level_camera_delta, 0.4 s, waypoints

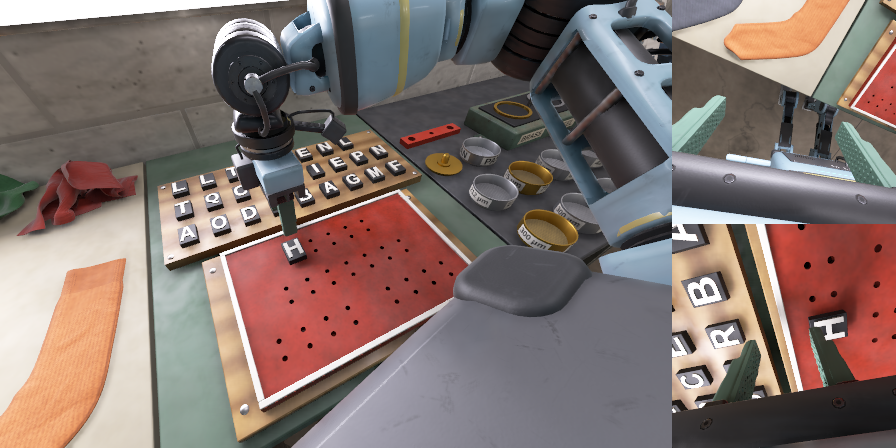R -83 303 292, 0 100 0, 45 0 -89, 50. L -303 37 -31, 0 100 0, 79 0 61, 110. Base. Head -38 48. Camera 1171, 0 74 67, 100 0 0

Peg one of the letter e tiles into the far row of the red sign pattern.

R452507612500500500500 L500500500 B500500500
